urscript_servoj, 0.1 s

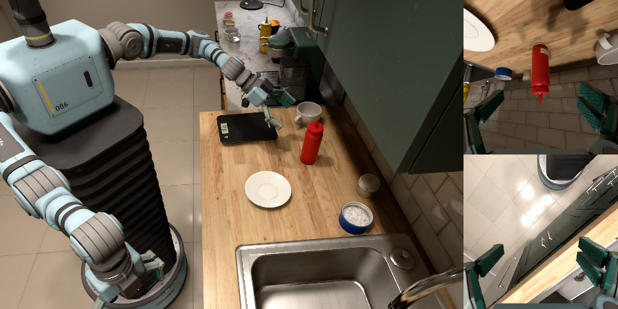R joints 70 0 45 0 -115 0, 553 -212 1067, 0 0 -100, 0 100 0, 120. L joints -2 70 115 30 -57 52, 472 477 1079, 78 26 -57, -32 95 0, 120. Torso joints 429. Camera 870 -276 1730, -46 54 -71, 76 65 0
servoj([1.2162, 0.0000, 0.7931, 0.0000, -2.0101, 0.0006]) # right
rq_move(0) # right
servoj([-0.0410, 1.2148, 2.0010, 0.5186, -0.9919, 0.9067]) # left
rq_move(0) # left
set_torso([0.429])

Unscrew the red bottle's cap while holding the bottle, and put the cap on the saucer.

servoj([1.2173, -0.0004, 0.7898, -0.0003, -2.0082, 0.0008]) # right
servoj([-0.0117, 1.1732, 1.9753, 0.5204, -0.9999, 0.8546]) # left
rq_move(68) # left
